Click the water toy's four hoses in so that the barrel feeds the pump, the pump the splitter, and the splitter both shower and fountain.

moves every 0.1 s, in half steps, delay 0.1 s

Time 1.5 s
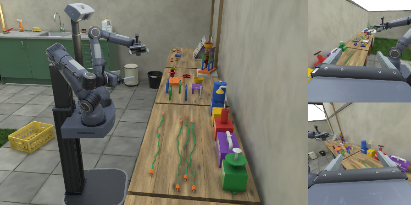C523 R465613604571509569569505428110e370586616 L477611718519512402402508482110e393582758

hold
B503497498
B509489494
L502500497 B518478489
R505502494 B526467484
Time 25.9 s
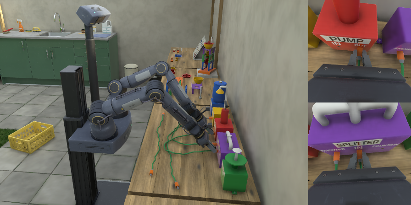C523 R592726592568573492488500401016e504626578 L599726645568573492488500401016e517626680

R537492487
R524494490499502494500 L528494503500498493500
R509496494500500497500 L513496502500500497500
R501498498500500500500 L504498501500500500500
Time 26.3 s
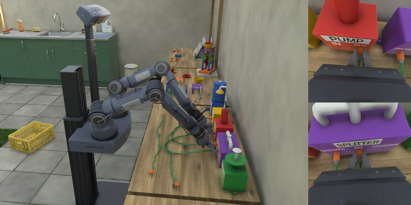C523 R592726592567574492488500401016e504625577 L599725645568573492488500401016e517625681

R496498499499500502500 L499498502500500500500
R496498499 L497498500500500500500
R496498499500500500500
hold
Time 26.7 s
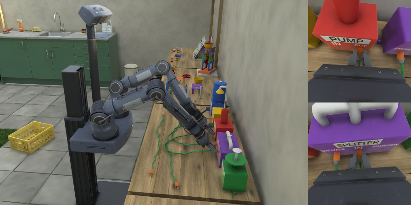C523 R592726592567574492488500401016e504624577 L599725645567573492488500401016e516624681

hold
R496500499500500500513 L497498500500500500513
hold
hold
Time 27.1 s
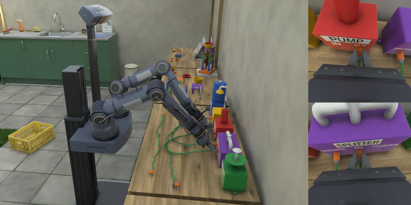C523 R592726592567574492488500401016e504624577 L599725645567573492488500401016e516624681

hold
hold
hold
R488490499500500500511 L490490503500500500511
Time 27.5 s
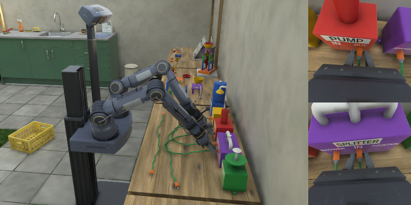C523 R592726592567574492488500401029e503624577 L598725645567574492488500401029e516624681

R471474499 L474476506
R453462491500506503500 L455464515500494500500
R434460475501516508500 L442460525500486503500
R421466456502530514500 L436466538500474507500
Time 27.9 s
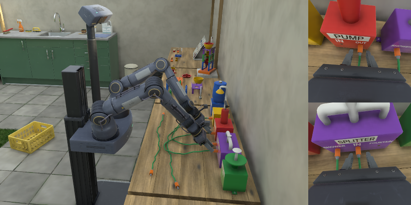C523 R585720591565575490485500401040e498615575 L592720647567574494491500400040e512616684

R414476438504542518500 L432474550500462510500
R417488430507548517500 L435486557500456510500
R419496424506552516500 L436494562499452509500
R421500421505554511500 L437500563498452506500
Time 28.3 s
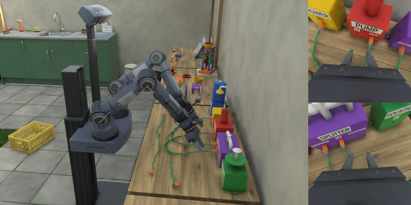C523 R567715577551583475455501411040e491607571 L578715658562578512519500402040e506608686

R422504417503556507500 L438502566499452504500
R424506418499556502500 L438506566502454501500e489488495
R424508418494556495500 L438508569502452497500e493492490
R424508418487554491500 L438510566504452495500
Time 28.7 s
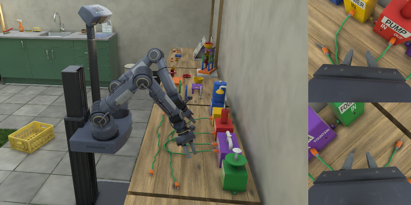C523 R551717560534584458423500437040e487604569 L565716672552579532552500415040e503605685

R425510419483550490500 L438512566506454495500
R432512424477548491500 L444512561509456491500
R439512431473550493500 L450512555511454491500
R451510448475542494500 L460510542510460493500
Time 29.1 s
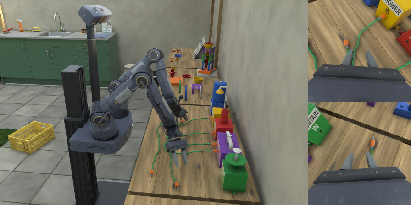C523 R535719542520575437405500470040e490606572 L553719686542574552578500438040e504606682

R464508464481530496500 L471508531508470496500
R477504481488518499500 L481504516507482497500
R489500492 L491500506
R497500498498502499500
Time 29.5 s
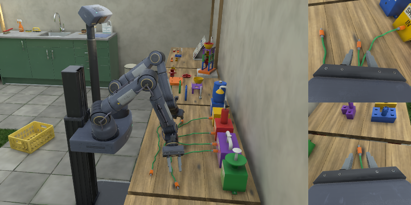C523 R529721536508566425401499489040e494610575 L547720691533570564589500454040e506609680

hold
R499498502
R500510493500496500494 L506512512500498500494
R505534476500490500500 L515536533498496499500
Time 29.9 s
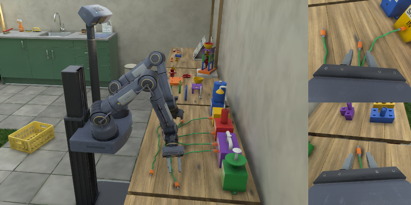C523 R529721535508566425401500489040e495611575 L547720692533570564589500454040e507609680

R506548467500486500500 L522550545498492499500
R505546469500486500500 L520550544499492502500
R503536475500488500500 L514538535499494502500
R502524480 L509528526
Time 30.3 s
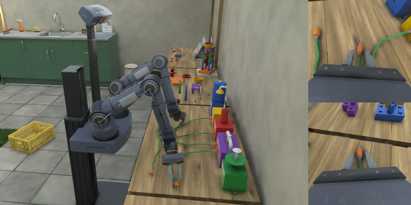C523 R531731529515566426402500480034e499618572 L552731700529570565591500459034e513618683

R501512486 L505514513
R500504493 L501504506
hold
hold
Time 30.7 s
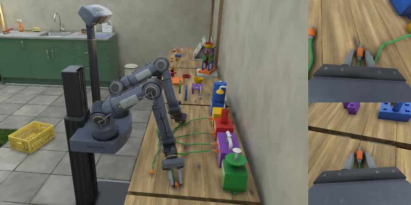C523 R531733526516566426402500478034e500619571 L553734703529570565591500459034e514619683

R499498502500500500466 L498498499501500498466
hold
L497498500500500500500
L499498502
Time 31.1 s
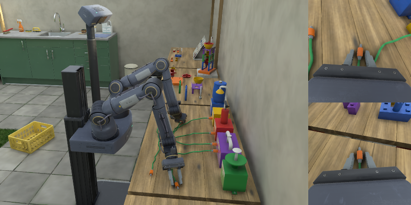C523 R531733526516566426402500478034e500619571 L553734703529570565591500459034e514619683

hold
hold
hold
hold
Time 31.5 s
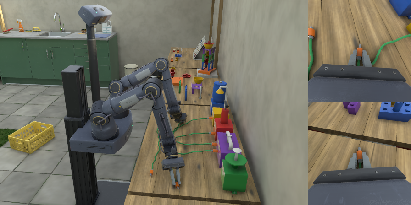C523 R531733526516566426402500478016e500619571 L553734703529570565591500459016e514619683

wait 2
R502478511 L503482507
R507458527 L509462514500502500500
R518446554501494498500 L515452523497508500500
R526448577500484500500 L521456530496514502500
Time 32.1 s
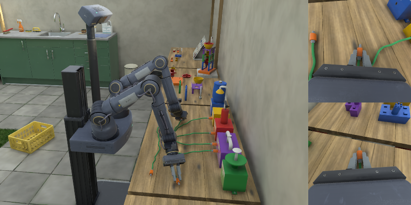C523 R533726532518566427403500476016e497614574 L555727706531571564590500457016e511614687

R536458597500476500500 L526462536495522504500
R544468613500470500500 L532468538493530503500
R545480619500468500500 L534476539493534503500
R546488624500468500500 L534482542494534505500
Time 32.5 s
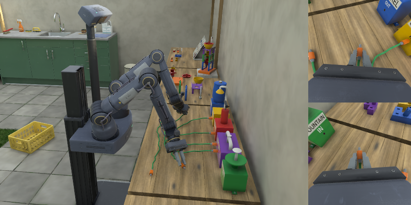C523 R543719556532566432410500457016e494609584 L562720714541574553579500439016e505607697

R546492621498468499500e504506560 L536488543495534504500
R548494625501466498500e503508561 L537492544496534502500
R545496623501468498500 L536496543496534502500
R544496620501468498500 L537496541498534503500
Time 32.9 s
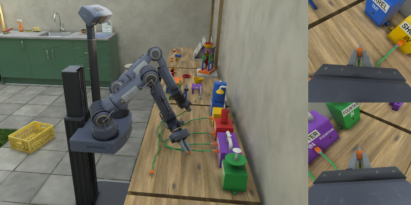C523 R553718583548565442423500436016e495610596 L571719723550577539561500421016e501606706

R545496623501466498500 L536500543499534502500
R545496623500466500500 L536500543500534497500
R545496623500468500500 L534504542501534496500
R545496626501468498500 L535506540501534496500
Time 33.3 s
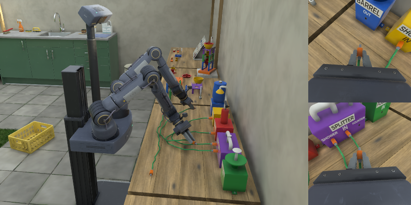C523 R563717610561565455441500419016e496614606 L579720733559577525539500408016e500609717

R543498625501466498500 L535510540501534496500
R542502619500466500500 L534512539502534494500
R543506622502468501500 L536514536501534491500
R543512625503468500500 L540514534501534488500
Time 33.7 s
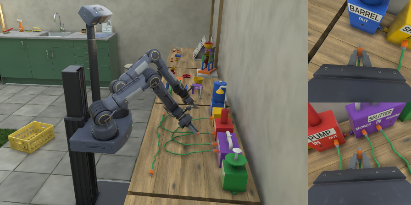C523 R573718638570566471462500407016e497621615 L587723742566574509514500401016e497620734

R545522619501466498500 L545512527501532488500
R548530608501468498500 L548508519500532490500
R553526577501474498500 L543504509499524492500
R553516543501482498500 L533500502500516493500
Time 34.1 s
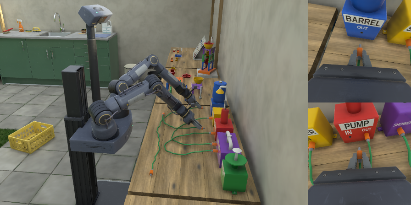C523 R584724661575565488484500401016e501635622 L597726747572570494492499400016e495633745

R543506516 L522498496
R529500501 L512496497
R513498495 L505496496500500500500
hold
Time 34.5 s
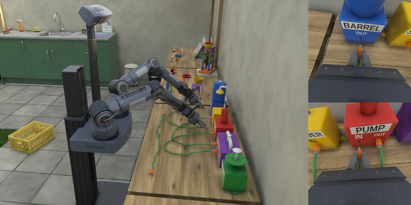C523 R591725663575565491488500401016e503641622 L601726747573568491488500401016e497636745

hold
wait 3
L498496496
hold
hold
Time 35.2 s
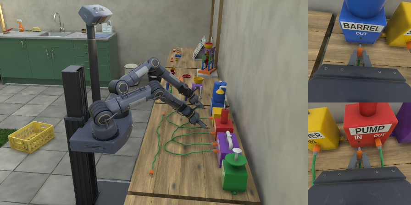C523 R591725663575565491488500401016e503641622 L601726746572568491488500401016e497636744

hold
R510500497500498503500 L510496497
R521500495 L521496495500502503500
R522502494 L525498493
R518498496 L521496495502500501500
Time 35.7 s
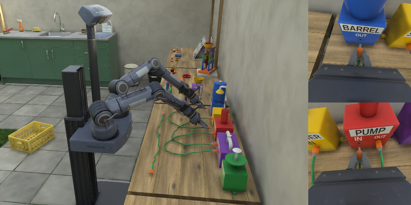C523 R594725663575566491488500401016e504644621 L604726746571569491487500401016e501637741

R515496496 L517496497
R515498496 L515496496
R518498496 L516498494
R520496492500500497500 L520496492500500497500
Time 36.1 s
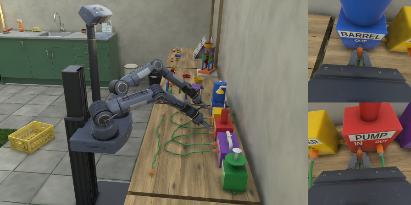C523 R598725662575566491488500401016e505648620 L608726746571570491488500401016e504638738

R525496489 L525496489
R532496486499502494500 L532494486499502494500
R534496483500502493500 L533494485500502493500
R541494480500502490500 L540494482500502490500
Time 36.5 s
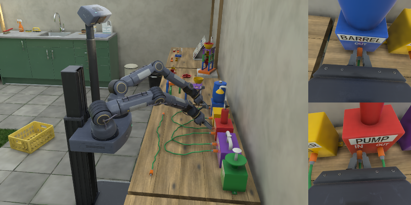C523 R600725662575566491488500401016e505652621 L610726745571569491488500401016e506641736

R542494479 L540492482
R540494479499502492500 L537492482
hold
R536494481 L534492483499500492500
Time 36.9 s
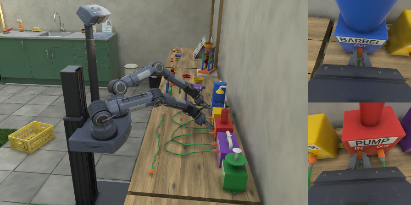C523 R602725662575565491488500401017e505653621 L611726745572569491487500401016e507642735

R518496488499500494500 L520494490499500494500
R504496495498500499500 L506496495500500497500
R496498499500500500500 L497496498498500499500
R490498500500500503500 L494498498499500502500
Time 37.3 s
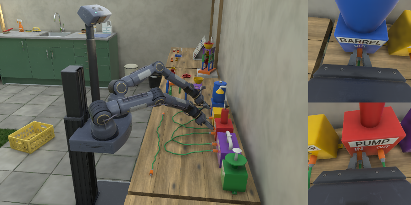C523 R602725662575566491488500401016e506651620 L612726745572569492488501401016e506640736

R490498497 L492498497
R490498497
hold
hold
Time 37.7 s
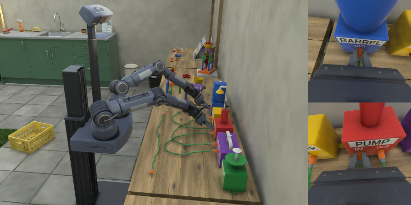C523 R602725662575566492488500401016e506650620 L612726745571570492488500401016e506639736

R496496499500500500500 L496496499500500500500 B500500500
hold
hold
hold
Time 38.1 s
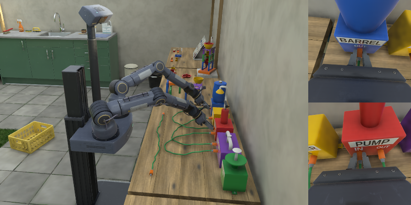C523 R602725662575566492488500401016e506651620 L612726745571570492488500401016e506639736

R497498498 L497496498
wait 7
R497498498500500500513 L498498499500500500513
hold
hold
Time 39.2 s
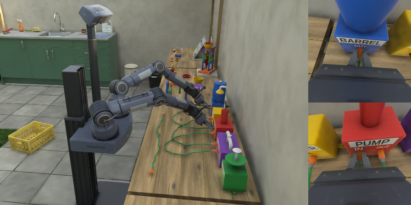C523 R602725662575566491488500401023e506651620 L612726745571570492488500401025e506640736

L497498498
R496496499500500500511 L494496498500500500511
R474484499 L478484499
R449468495 L457472501
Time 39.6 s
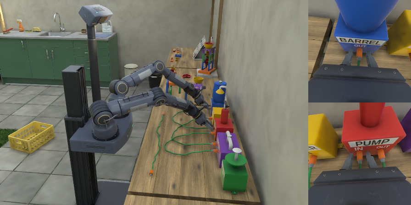C523 R600725662575566491488500401040e505648620 L610725745571570492488500401040e505638736

R430460477500508500500 L440462498500492497500
R417462455500518503500 L427464492499482494500
R407468433500530503500 L422470486499472492500
R406476418500538503500 L423476484500464490500
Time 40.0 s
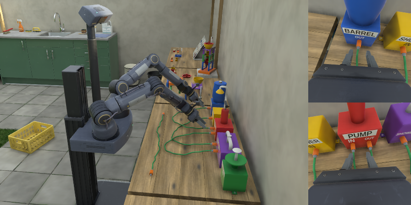C523 R583717653572567483476501403040e501629616 L595718744574567501501500400040e493626743

R409486410499540504500 L424482482501462491500
R408490402499544504500 L421486480501460491500e470478511
R409492400500544503500 L420490477501460491500e484482501
R412494400500544503500 L419492476503458492500e496488495
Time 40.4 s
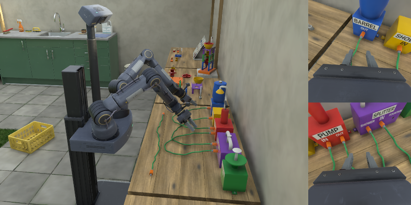C523 R564714633563568463448501414040e496617612 L579715740575562523530500405040e485621746

R410496399500544503500 L418496478504458495500
R410498399500544503500 L419498476502458497500
R409498400500544503500e484470474 L420500474502458497500
R409496400502544504500 L417502475501458498500
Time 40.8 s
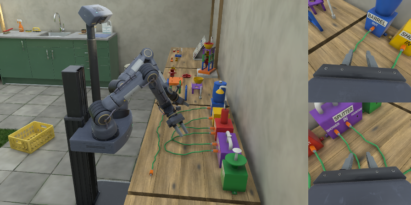C523 R545714612547569446424500435040e492609605 L561714735566558547558499419040e488620744

R410496403502542504500 L414504475500456500500
R410500403500542503500 L415504474500456503500
R408504402500544503500 L415508471498458503500
R408506405503544502500 L415510471498458503500
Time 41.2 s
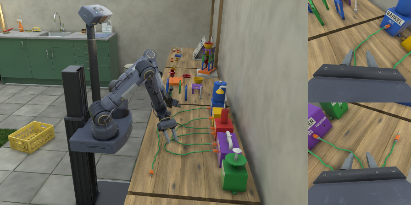C523 R525714591527571435408500461040e489604597 L542715729548560564581499441040e494622740

R410508406503544502500 L415514471496456505500
R410512406502544501500 L416516469495456504500
R417516416502542501500 L424518472493458503500
R431516435502540501500 L436516476493460503500e521532498
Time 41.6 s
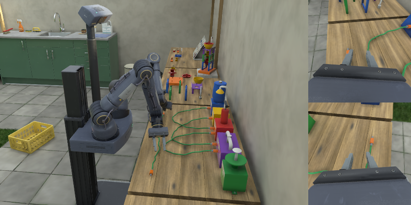C523 R507716572505573432400500492040e488601587 L525718724525563574595500468040e501628736

R449514451502534501500 L451514482493466503500
R466510468503522500500 L467510488494476501500
R480506483500512500500 L480506493497486500500
R492502494500504500500 L492500497499496502500
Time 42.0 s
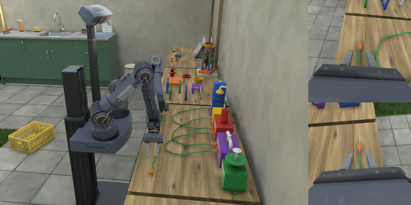C523 R499719564492573432401500511040e488602583 L517721721510566575599500487040e503632736

hold
hold
R500498500
hold
L500500500
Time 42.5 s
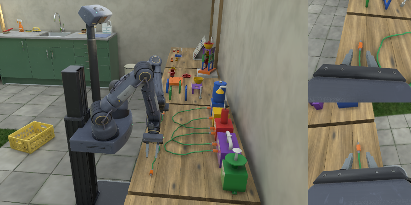C523 R499719564492573433401500511040e488602583 L517721721510566574599500487040e503632736

hold
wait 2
R498528476500500500494 L504522522501502498494
R498554454 L507544545
R498558452500502500500e535538530 L509550549500502500500
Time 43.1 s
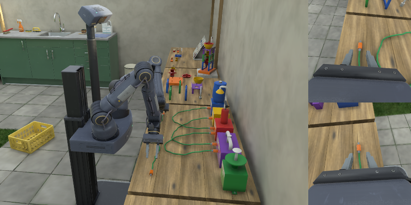C523 R499723561492573433401499511040e492606582 L518724724511566575599500486040e502635739

R498550459501502498500e527532569 L508542540500504500500
R498534472e518526567 L505528531
R498520479e512520545 L502518521
R498510489e505512523 L500508510
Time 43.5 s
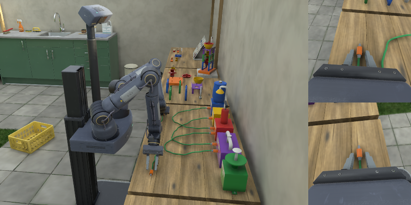C523 R499733553492574433401500512034e497612594 L520733733512566575599500484034e501638742

R498504496
hold
R498498499500500500466 L497496498501500498466
hold
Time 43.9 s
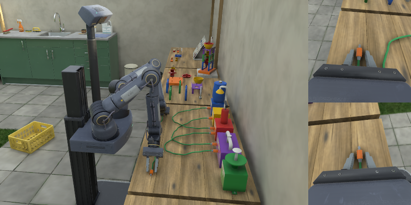C523 R498734552492574433401500512034e497613596 L520733733512566575599500484034e500639742

L498498499500500500500
hold
hold
hold
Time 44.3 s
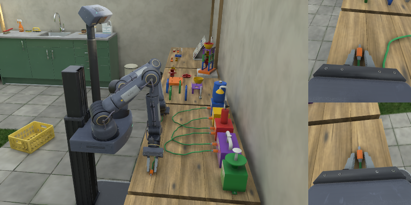C523 R499734552492574433401500512017e497612596 L520733733512565575599500484017e500639742

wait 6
R497500500
hold
hold
hold
R505482496 L502480487
R515464493 L507458473
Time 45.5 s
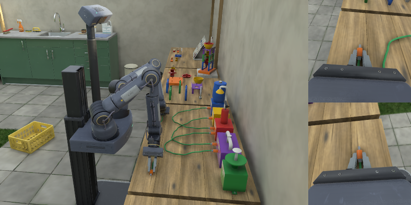C523 R499733552492574433401500512016e496611595 L520733733512566575599500484016e501638742

R525458489500492500500 L515448449500508500500
R534460487500484500500 L521452429500516500500e522482466
R543464484500474500500 L533458406500524500500e535494451
R548470485498468499500 L538468392500530500500e544502438
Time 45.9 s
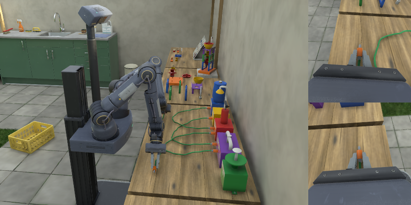C523 R505724550497574433400500504016e490604591 L524723721518566573597500476016e505633734

R550476485498466499500 L538478385501534498500e550508427
R553480484501464498500 L540486383501534498500e549514422
R556486484501464498500 L541492382500534500500e544518421
R555490485500466500500 L539494380500534500500e538516419
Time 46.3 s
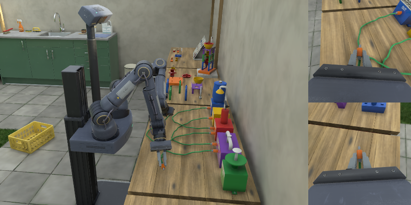C523 R517720547515574434402500478016e488601589 L533719696536565567588500453016e515635718

R557494486500466500500 L539496380500534500500e532516417
R555496485500466497500 L538496382500534500500e524514421
R555496485500464497500 L539496380498534499500e519512422
R554496487501466498500 L538496382498534499500e514508426
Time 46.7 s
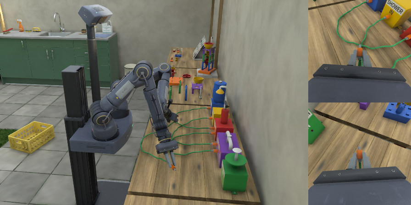C523 R529719543532573440411500454016e488601586 L542718670551565556574501432016e521638700

R557498486500466500500 L539496380498534499500e511510427
R555502488500466500500 L538496382500534500500e507512431
R555504488500464500500e502512435 L539496380500536500500
R554506490501464498500e497514422 L538496379498534499500
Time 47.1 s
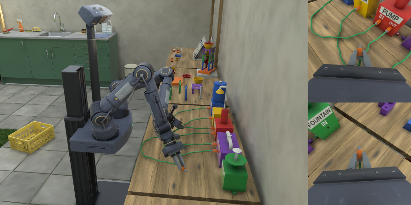C523 R542719541546574450426500432016e489603576 L551718644564565542554501416016e523641684

R553506489500464497500e497520419 L539498378500534497500
R551508490500466497500e496524423 L536498381500534497500
R553512491501466498500e496530423 L536500381498536499500
R552512493500464500500e496532430 L535504382498534499500
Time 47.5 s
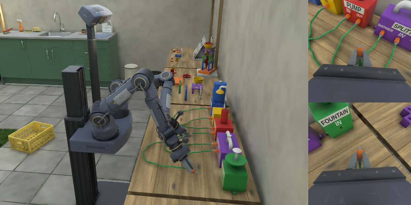C523 R554722538558573464447500415016e488608559 L559717617573564524531500405016e522644670

R550512492500464500500e497534439 L537508384498534499500
R550512492501466498500 L538514382500536500500
R552510496501466498500 L540524386500536500500
R548506498500466500500 L542530397498532499500
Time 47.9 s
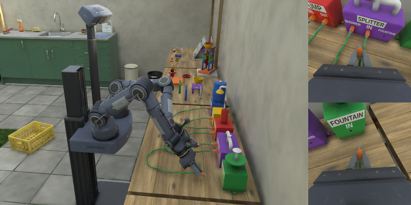C523 R565725536565573480470501405016e487615547 L567720590576564505506501400016e519650657

R541504498498472499500 L549524422498526499500
R531500498500482497500 L549514452498518499500
R520498502 L540506479497510500500
R513496502500498500500 L528502495
